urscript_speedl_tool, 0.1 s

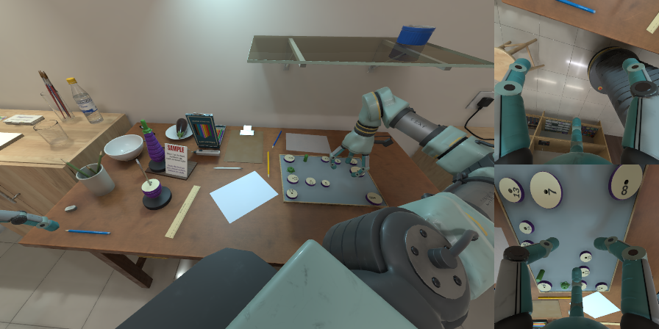R 360 464 483, -1 100 0, -58 -1 -82, 62, tips 0 -39 147, 34 19 146, -33 20 146. L -451 338 128, 0 100 0, 75 0 66, 142, tips 0 82 147, 71 -41 147, -71 -41 147. Base. Head -41 43. Camera 548, 0 68 73, 100 0 0

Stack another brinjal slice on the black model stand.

speedl(in_tool([0.102, -0.192, 0.028, 0.00, 0.00, 0.00]), a=5) # right
rq_move(144) # right
set_thumb([0.000, 0.000, 0.000]) # right
set_index([0.000, 0.000, 0.000]) # right
set_middle([0.000, 0.000, 0.000]) # right
speedl(in_tool([0.000, 0.000, 0.000, 0.00, 0.00, 0.00]), a=5) # left
rq_move(0) # left
set_thumb([0.000, 0.000, 0.000]) # left
set_index([0.000, 0.000, 0.000]) # left
set_middle([0.000, 0.000, 0.000]) # left
set_base([0.000, 0.000, 0.00])
set_head([0.00, 0.00])
